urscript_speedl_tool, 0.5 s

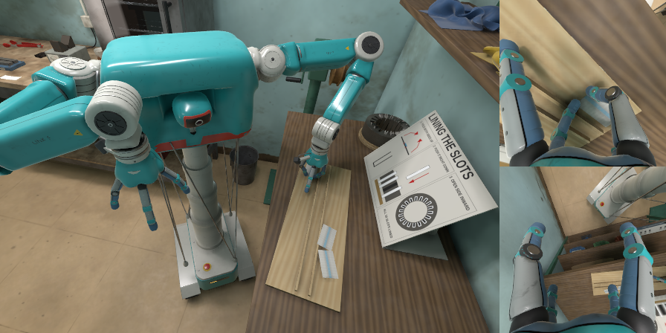R -197 421 321, 0 100 0, 95 0 31, 126, tips 0 -73 123, 72 0 123, 0 72 123, -72 0 123. L 258 683 642, -2 100 0, -94 -2 35, 16, tips 0 15 123, 96 0 108, 0 -15 123, -95 0 109. Base. Camera 1605, 2 71 71, 100 -3 0

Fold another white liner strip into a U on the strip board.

speedl(in_tool([0.000, 0.000, 0.000, 0.00, 0.00, 0.00]), a=5) # right
rq_move(0) # right
set_thumb([0.000, 0.000, 0.000]) # right
set_index([0.000, 0.000, 0.000]) # right
set_middle([0.000, 0.000, 0.000]) # right
set_ring([0.000, 0.000, 0.000]) # right
speedl(in_tool([-0.065, 0.001, 0.001, 0.00, 0.00, 0.00]), a=5) # left
rq_move(209) # left
set_thumb([0.000, 0.000, 0.000]) # left
set_index([0.000, 0.000, 0.000]) # left
set_middle([0.000, -0.002, 0.000]) # left
set_ring([0.000, 0.000, 0.000]) # left
set_base([0.000, 0.000, 0.000])
